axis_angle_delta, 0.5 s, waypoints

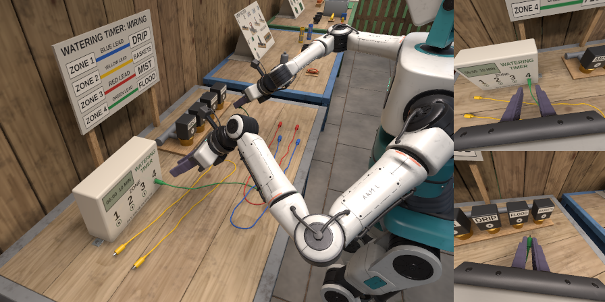R 647 -129 105, 70 -24 -68, -32 -95 0, 13. L 618 329 123, 73 7 -68, 10 -100 0, 34. Base. Camera 174 879 691, 37 -71 -59, -89 -46 -1

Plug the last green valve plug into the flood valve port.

right position: 2.7 0.1 -1.0; rotation: 0.01 0.01 1.00 20.5; gripper: 0.0
left position: 0.0 0.0 0.0; rotation: -0.11 -0.98 0.17 0.5
base: 0.0 0.0 0.0
